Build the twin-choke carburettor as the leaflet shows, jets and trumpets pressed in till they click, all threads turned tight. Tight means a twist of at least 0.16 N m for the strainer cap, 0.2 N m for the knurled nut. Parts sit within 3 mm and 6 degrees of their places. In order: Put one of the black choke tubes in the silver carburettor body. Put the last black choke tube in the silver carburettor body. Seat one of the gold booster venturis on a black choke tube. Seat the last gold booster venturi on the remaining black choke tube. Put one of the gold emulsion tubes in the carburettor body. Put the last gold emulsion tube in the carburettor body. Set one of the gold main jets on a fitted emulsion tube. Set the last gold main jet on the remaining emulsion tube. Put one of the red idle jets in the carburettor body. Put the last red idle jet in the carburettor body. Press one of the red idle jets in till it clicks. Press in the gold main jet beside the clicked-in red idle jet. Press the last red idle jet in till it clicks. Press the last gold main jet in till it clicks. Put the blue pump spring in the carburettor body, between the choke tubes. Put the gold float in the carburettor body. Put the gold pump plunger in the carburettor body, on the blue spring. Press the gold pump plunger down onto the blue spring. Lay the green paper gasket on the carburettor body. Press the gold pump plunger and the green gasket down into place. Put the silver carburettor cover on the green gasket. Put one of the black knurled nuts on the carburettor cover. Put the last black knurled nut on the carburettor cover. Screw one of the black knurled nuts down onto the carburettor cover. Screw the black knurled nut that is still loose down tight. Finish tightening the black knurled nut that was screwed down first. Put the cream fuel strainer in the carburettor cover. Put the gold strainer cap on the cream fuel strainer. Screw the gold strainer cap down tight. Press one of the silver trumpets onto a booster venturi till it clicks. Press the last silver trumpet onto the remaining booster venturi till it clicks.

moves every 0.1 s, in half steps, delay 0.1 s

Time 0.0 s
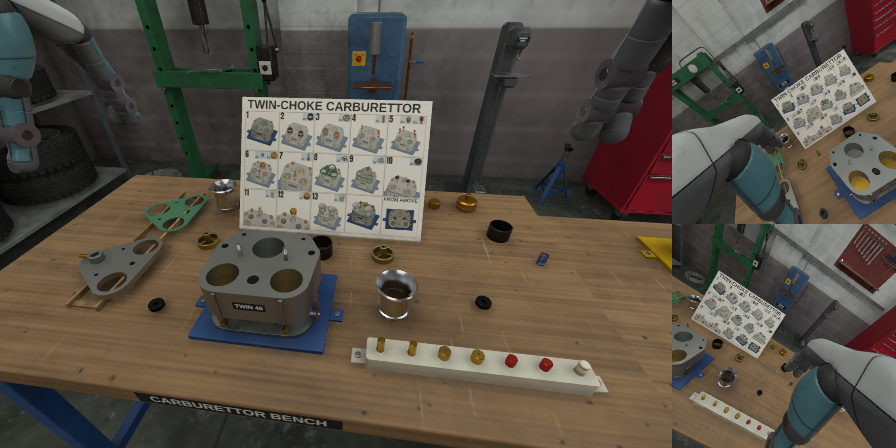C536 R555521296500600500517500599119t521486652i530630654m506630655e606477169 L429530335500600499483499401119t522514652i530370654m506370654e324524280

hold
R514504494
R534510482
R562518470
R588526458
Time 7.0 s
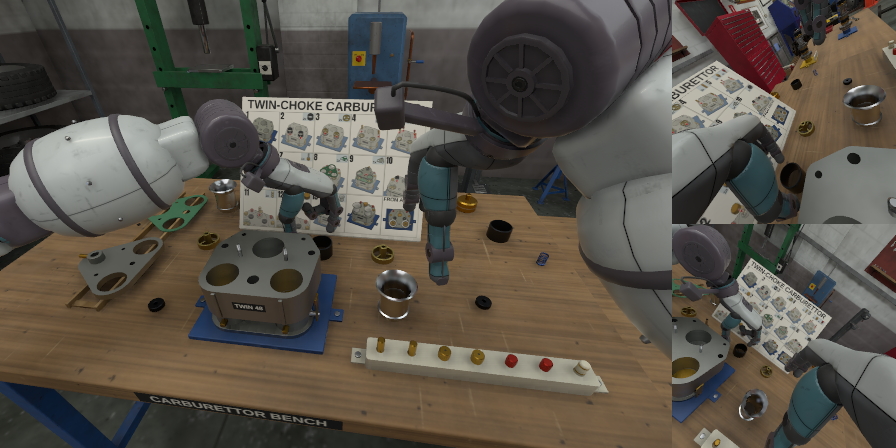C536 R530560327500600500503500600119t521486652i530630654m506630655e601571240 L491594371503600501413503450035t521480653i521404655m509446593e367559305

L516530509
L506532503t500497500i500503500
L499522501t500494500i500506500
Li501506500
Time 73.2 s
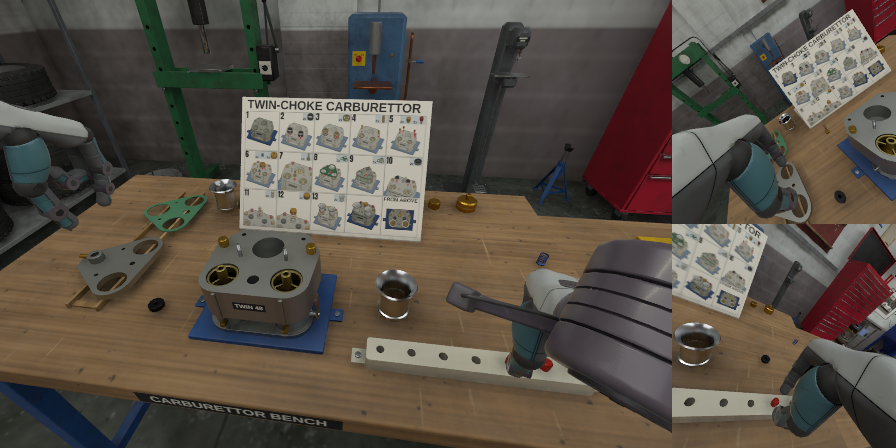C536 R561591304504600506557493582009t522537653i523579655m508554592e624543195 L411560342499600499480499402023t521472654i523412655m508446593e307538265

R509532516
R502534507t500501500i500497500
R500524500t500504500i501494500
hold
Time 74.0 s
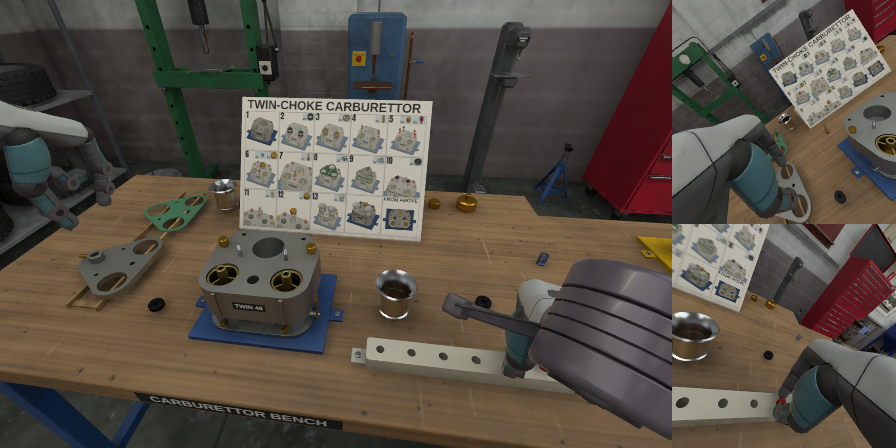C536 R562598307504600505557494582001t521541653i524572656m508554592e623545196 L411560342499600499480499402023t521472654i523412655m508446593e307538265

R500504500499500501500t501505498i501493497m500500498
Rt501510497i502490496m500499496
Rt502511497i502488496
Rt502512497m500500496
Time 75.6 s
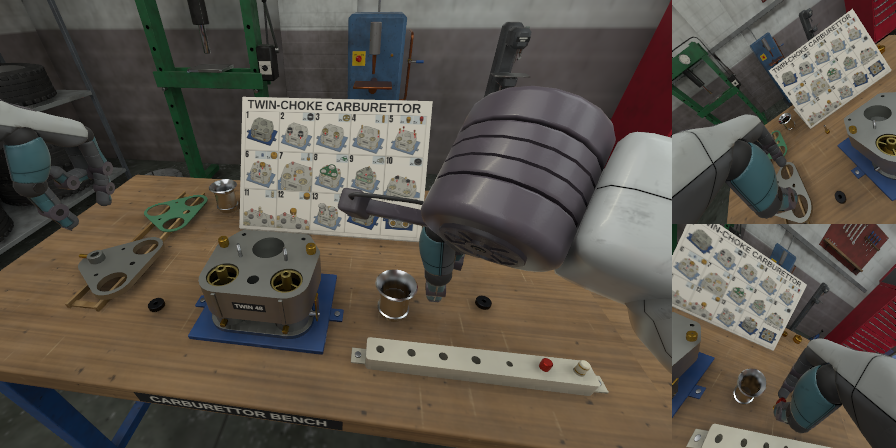C536 R532575322502600505536494593000t521542653i524570655m509556579e615536222 L410560342499600499480499402023t521472654i523412655m508446593e307538265

R390462554501478501500e440474594
R387460555501478501500
R390470552500478500500
R394468553503480500500e432478579
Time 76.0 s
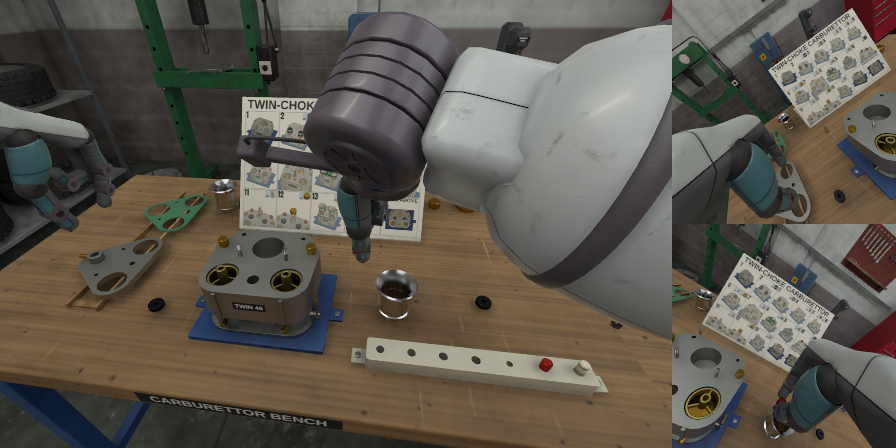C536 R508567333501600505520495598000t521542653i524570655m509556578e603531242 L411560342499600499480499402023t521472654i523412655m508446593e307538265

R397482550501480501500e435482570
R392490551501480501500e429490571
R388496556501478501500e423498571
R386500559501478501500e416500570
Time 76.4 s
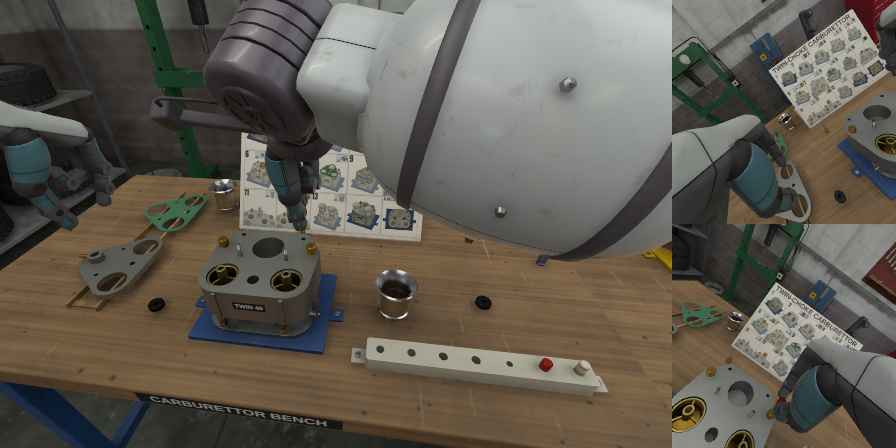C536 R485562345500600506505494600000t521542653i524570655m509556578e588527259 L411560342499600499480499402023t521472654i523412655m508446593e307538265

R390504554501478501500e421506561
R409512545501480501500e432512549
R433524534503484503500e456514531
R464542519503488503500
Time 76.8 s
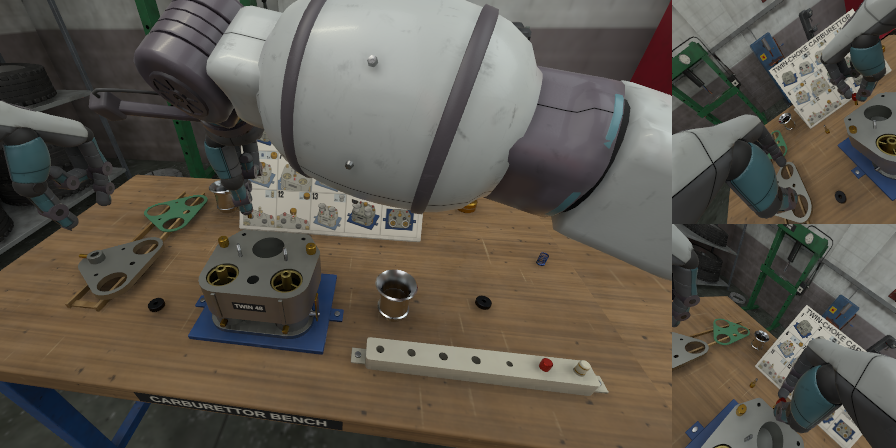C536 R464564355499600505490495599000t521542653i525570655m509556578e571527273 L410560342499600499480499402023t521472654i523412655m508446593e307538265

R486546509501490501500
R500532503501494501500
hold
hold
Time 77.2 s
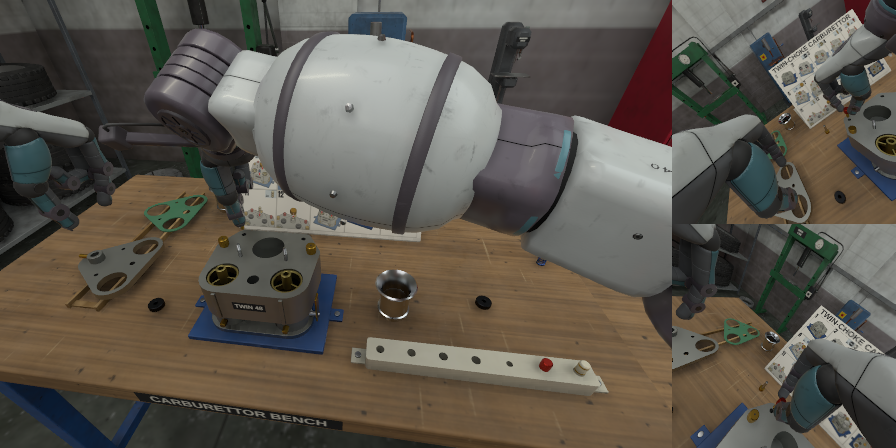C536 R460571357498600506484494599000t521542653i525570655m509556578e568532275 L411560343499600499480499402023t521472654i523412655m508446593e307538265

hold
R499506501494500497500
R497510503490500496500
R497512503
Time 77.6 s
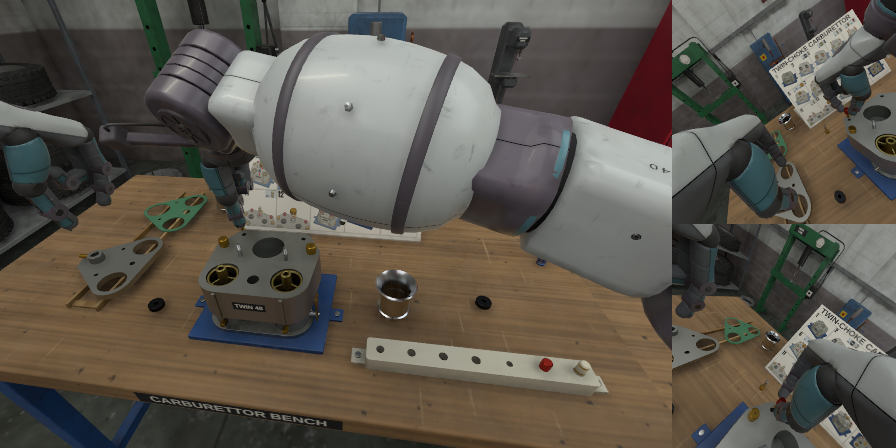C536 R460572357499600504484496599000t521542653i525570655m509556578e568532275 L411560342499600499480499402023t521472654i523412655m508446593e307538265

R499512501
R501512499
R501510499
hold
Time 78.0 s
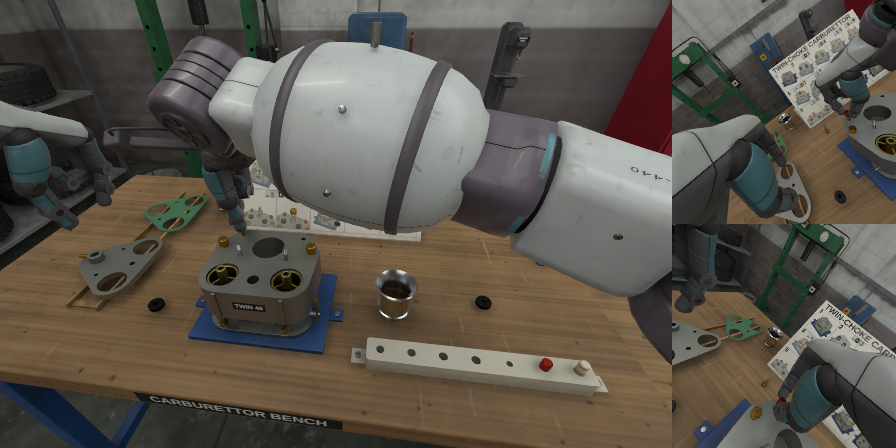C536 R460574357500600502484498599000t521542653i525570655m509556578e566533276 L411560342499600499480499402023t521472654i523412655m508446593e307538265

hold
hold
R500512500499500499500t502508498i501492497
R500522500t501503499i501497499
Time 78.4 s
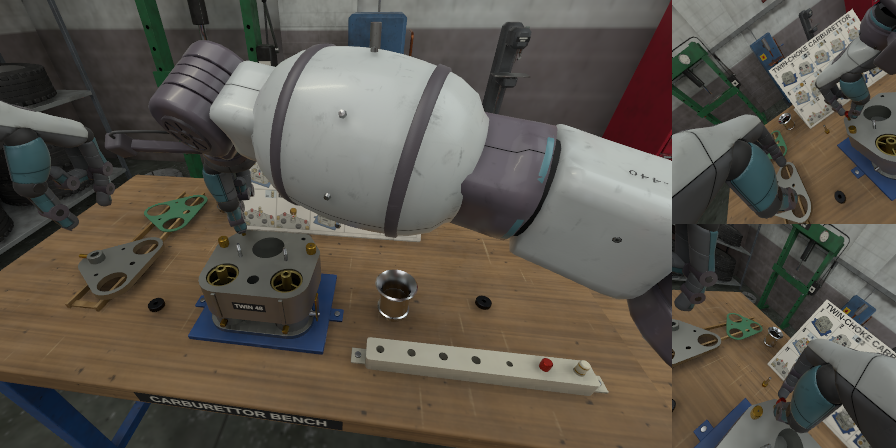C536 R460575357500600502484498599000t521542653i524570655m509556578e567533276 L411560342499600499480499402023t521472654i523412655m508446593e307538265

R500520500t500499500i500501500
hold
Rt500499500i500501500
Rt500499500
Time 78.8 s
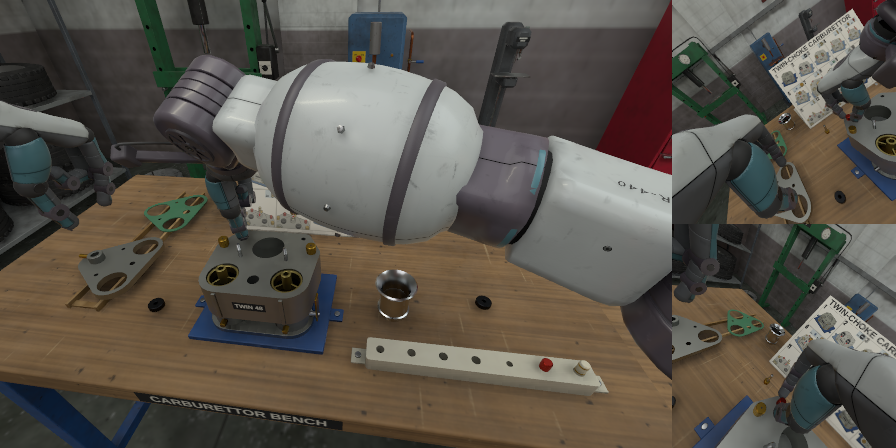C536 R460578357500600501484499599002t521541653i524572655m509556578e566535276 L411560342499600499480499402023t521472654i523412655m508446593e307538265

Rt500497500i499503500
Rt500494500i498508499m500498503
Rt500495500i499507500m500499505
Rt500498500m500499510
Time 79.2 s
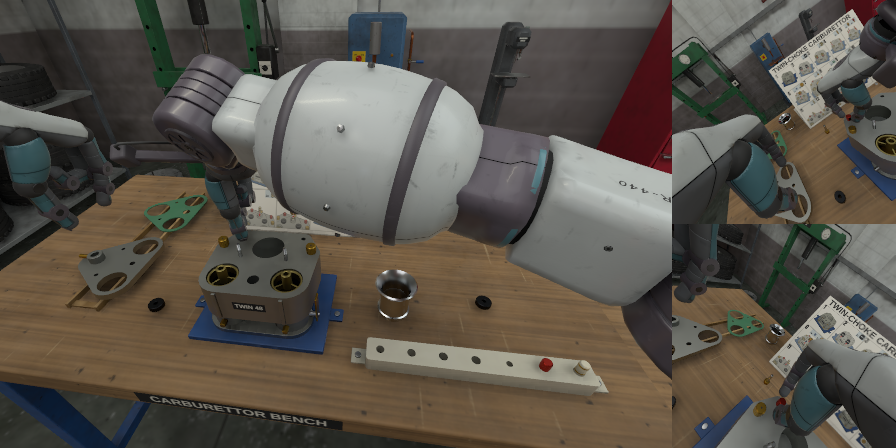C536 R460578357500600501484499599008t521537653i524577655m509555580e566535276 L411560342499600499480499402023t521472654i523412655m508446593e307538265

R500496500
R500474500t500501500m500500504e499478499
R501454499500504500500t500501500m500500503
R510448495500508500500m500500503
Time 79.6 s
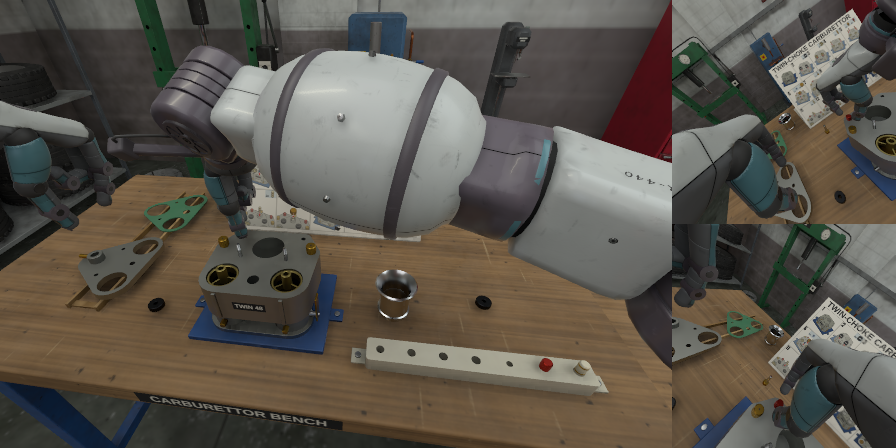C536 R460574357500600501484499599010t521536653i524580655m509554588e566534276 L411560343499600499480499402023t521472654i523412655m508446593e307538265

R525462487501510499500
R557476473501514499500m500500503
R587490460500520500500e567490455
R609496450500522500500m500500502e582494442
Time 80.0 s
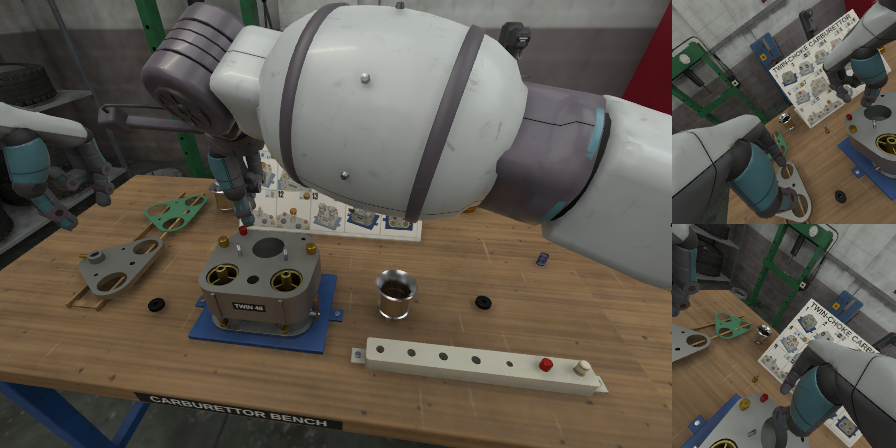C536 R468567353501600502493498600010t521537653i524580655m509554592e570529273 L410560343500600499480499402023t521472654i523412655m508446593e307538265

R616498445500522500500e587502433
R616502442501522499500e582502429
R614508444501524499500e582504423
R610516446500522500500e575508422
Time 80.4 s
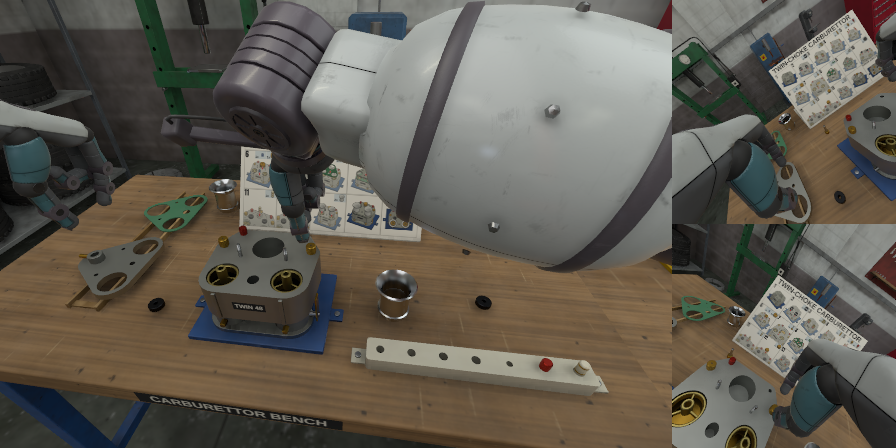C536 R492567342501600504510496599010t521537653i524580655m509554593e588529259 L411560342500600499480499402023t521472654i523412655m508446593e307538265

R608522449499522499500
R609528450499522499500
R610532448500522500500e564522413
R613534445501524499500e563520406
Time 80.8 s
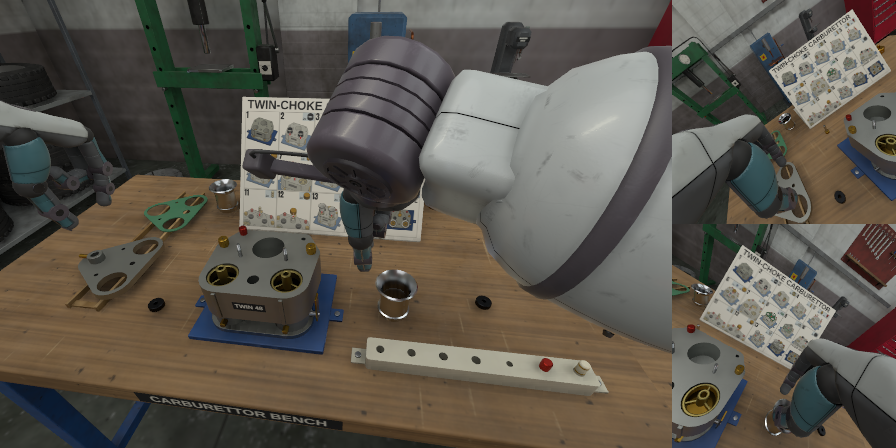C536 R515572331501600504526496597010t521537653i524580655m509554593e603532242 L410560342500600499480499402023t521472654i523412655m508446593e307538265

R613532445500524497500e554516406
R612532447499524499500e551518404
R610534446500522500500e545518398
R610534446501522499500
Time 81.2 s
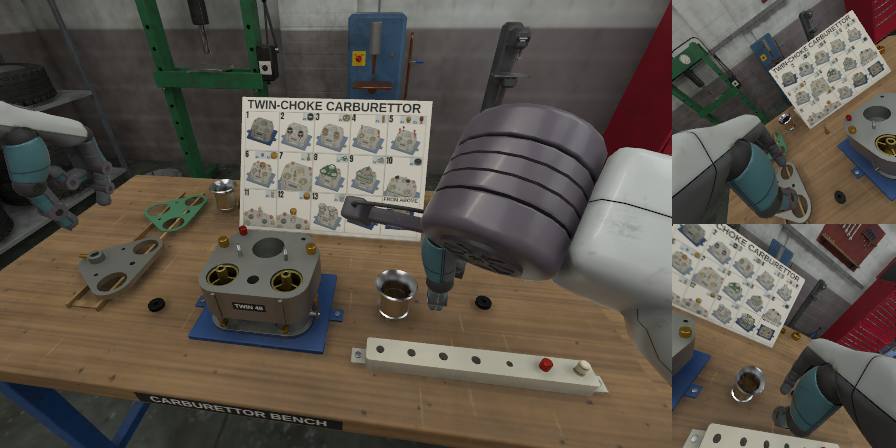C536 R539580319502600504542495591010t521537653i524580655m509554593e615536222 L411560342500600499480499402023t521472654i523412655m508446593e307538265

R610528448501522499500
R609536447499524499500
R602530452500522500500
R576530463501518499500
